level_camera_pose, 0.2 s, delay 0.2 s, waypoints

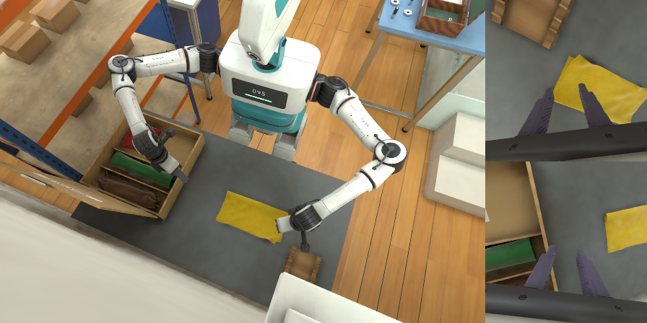R -260 1034 401, 22 97 -6, 74 -21 -64, 40. L 142 1088 218, -13 98 12, -97 -10 -23, 47. Base. Camera 1983, -2 91 41, 100 2 0
R435758350522597494574479436040 L535772305487598512403490477047 B500500500

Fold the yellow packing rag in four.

R430755356522597491585476454043 L535773306489599508401488507047
